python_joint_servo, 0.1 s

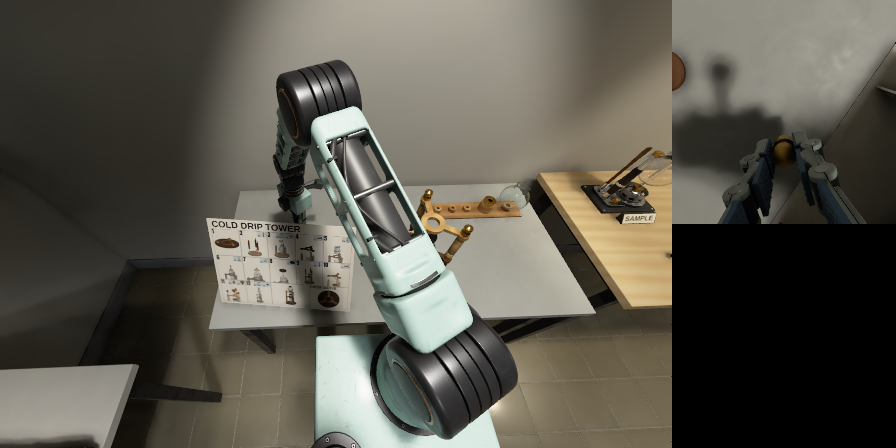R joints -26 59 -1 88 1 32 75, 523 239 827, 1 1 -100, -77 -64 -1, 21. Torso joints 449. Base. Camera -8 132 1575, 58 -2 -82, -4 -100 0
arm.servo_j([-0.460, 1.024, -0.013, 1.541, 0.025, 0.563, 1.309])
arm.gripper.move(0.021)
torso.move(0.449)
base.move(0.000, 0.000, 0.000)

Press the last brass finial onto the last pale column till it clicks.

arm.servo_j([-0.461, 0.905, 0.000, 1.606, 0.004, 0.625, 1.335])
arm.gripper.move(0.010)
